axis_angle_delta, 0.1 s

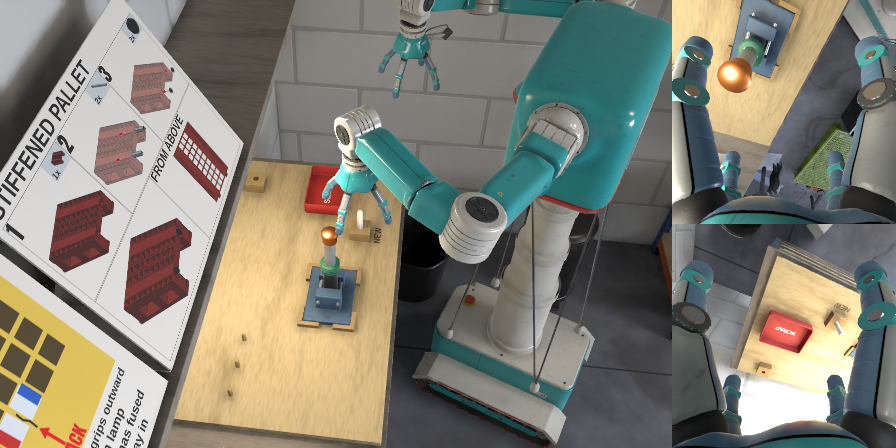R 415 81 357, -1 0 -100, 0 100 0, 126, tips 0 -73 123, 72 0 123, 0 72 123, -72 0 123. L 338 493 322, -1 0 -100, 0 -100 0, 126, tips 0 73 123, 73 0 123, 0 -73 123, -73 0 123. Base. Camera -115 1389 1388, 33 -58 -74, -87 -49 0

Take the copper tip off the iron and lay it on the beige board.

right position: -0.4 0.0 0.2; rotation: 0.05 -0.99 0.14 0.3
left position: -0.3 0.0 0.1; rotation: 0.11 -0.99 0.00 0.3
base: 1.1 0.0 0.0
